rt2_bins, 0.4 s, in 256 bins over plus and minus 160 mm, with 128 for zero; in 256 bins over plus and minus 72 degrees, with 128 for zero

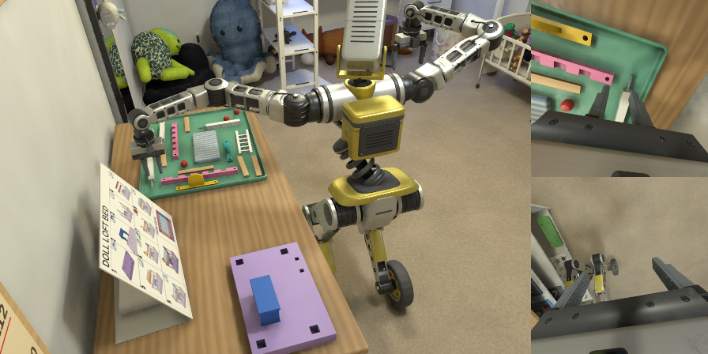R 320 -338 220, 0 0 -100, 0 -100 0, 110. L 143 731 63, -1 0 -100, 0 100 0, 35. Base. Camera -1154 568 913, 79 -15 -60, -24 -97 -8

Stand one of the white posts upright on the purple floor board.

0 128 128 128 128 128 128 0 146 142 122 128 128 129 174 128 128 128
